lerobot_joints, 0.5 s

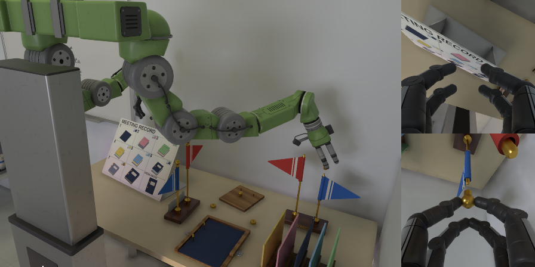R joints 34 28 41 35 12 -95 -28, 589 -623 292, 18 -47 -87, 93 38 -1, 15, tips 19 -15 146, 18 16 146, -18 6 146, -18 -4 147. L joints 0 -1 88 25 121 146 -128, 547 193 334, 0 0 -100, 35 -94 0, 34, tips 18 25 147, 18 -25 146, -18 -25 146, -18 25 146. Torso joints 841. Base. Camera -584 -751 815, 81 47 -36, 51 -86 2
{"right_j1.pos": 33.8, "right_j2.pos": 27.6, "right_j3.pos": 41.3, "right_j4.pos": 35.3, "right_j5.pos": 11.6, "right_j6.pos": -94.6, "right_j7.pos": -28.0, "right_grip.pos": 12, "right_thumb_x.pos": 18.5, "right_thumb_y.pos": -15.1, "right_thumb_z.pos": 145.6, "right_index_x.pos": 18.4, "right_index_y.pos": 15.7, "right_index_z.pos": 145.7, "right_middle_x.pos": -18.4, "right_middle_y.pos": 6.3, "right_middle_z.pos": 146.5, "right_ring_x.pos": -18.4, "right_ring_y.pos": -3.7, "right_ring_z.pos": 146.6, "left_j1.pos": -0.4, "left_j2.pos": -0.8, "left_j3.pos": 87.6, "left_j4.pos": 25.3, "left_j5.pos": 121.4, "left_j6.pos": 146.2, "left_j7.pos": -127.6, "left_grip.pos": 27, "left_thumb_x.pos": 18.4, "left_thumb_y.pos": 25.3, "left_thumb_z.pos": 146.7, "left_index_x.pos": 18.4, "left_index_y.pos": -25.1, "left_index_z.pos": 146.5, "left_middle_x.pos": -18.4, "left_middle_y.pos": -25.1, "left_middle_z.pos": 146.5, "left_ring_x.pos": -18.4, "left_ring_y.pos": 24.9, "left_ring_z.pos": 146.5, "t1.pos": 841.3, "forward.pos": 0.0, "left.pos": 0.0, "turn_left.pos": 0.0}

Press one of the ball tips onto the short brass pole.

{"right_j1.pos": 33.7, "right_j2.pos": 27.2, "right_j3.pos": 40.7, "right_j4.pos": 35.3, "right_j5.pos": 11.1, "right_j6.pos": -93.5, "right_j7.pos": -28.1, "right_grip.pos": 0, "right_thumb_x.pos": 18.5, "right_thumb_y.pos": 0.4, "right_thumb_z.pos": 138.9, "right_index_x.pos": 18.4, "right_index_y.pos": -7.0, "right_index_z.pos": 135.7, "right_middle_x.pos": -18.4, "right_middle_y.pos": -18.6, "right_middle_z.pos": 132.5, "right_ring_x.pos": -18.4, "right_ring_y.pos": 21.8, "right_ring_z.pos": 131.6, "left_j1.pos": -0.4, "left_j2.pos": -0.8, "left_j3.pos": 87.6, "left_j4.pos": 25.3, "left_j5.pos": 121.4, "left_j6.pos": 146.2, "left_j7.pos": -127.6, "left_grip.pos": 27, "left_thumb_x.pos": 18.4, "left_thumb_y.pos": 25.3, "left_thumb_z.pos": 146.8, "left_index_x.pos": 18.4, "left_index_y.pos": -25.4, "left_index_z.pos": 147.0, "left_middle_x.pos": -18.4, "left_middle_y.pos": -25.4, "left_middle_z.pos": 147.0, "left_ring_x.pos": -18.4, "left_ring_y.pos": 25.4, "left_ring_z.pos": 147.0, "t1.pos": 841.3, "forward.pos": 0.0, "left.pos": -0.2, "turn_left.pos": 0.0}
